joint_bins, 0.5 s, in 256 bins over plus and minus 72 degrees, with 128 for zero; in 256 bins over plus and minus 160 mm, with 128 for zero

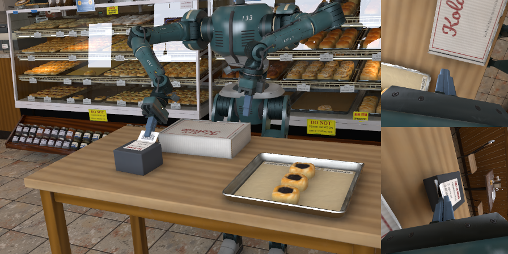R joints 93 21 -123 78 39 -38 8, 672 -114 96, 75 8 -66, 67 -7 74, 0. L joints 104 41 -116 91 105 -63 -45, 518 189 148, 7 -17 -98, -100 -1 -7, 0. Torso joints 408. Base. Camera 1889 697 559, -84 -45 -29, -45 89 -8

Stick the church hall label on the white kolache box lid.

141 130 130 131 147 126 113 0 128 128 128 128 128 128 128 1 128 128 128 128
